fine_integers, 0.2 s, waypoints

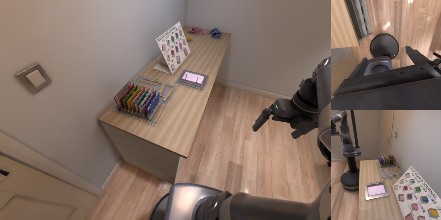R 329 -127 336, 0 0 -100, 0 -100 0, 110. Base. Camera 14 172 731, 62 14 -77, 22 -97 0
32870,-12720,33567,31407,6,1,11000,0,0,0

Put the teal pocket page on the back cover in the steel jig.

32848,-12742,33565,31412,5,-1,11000,740,-1187,265
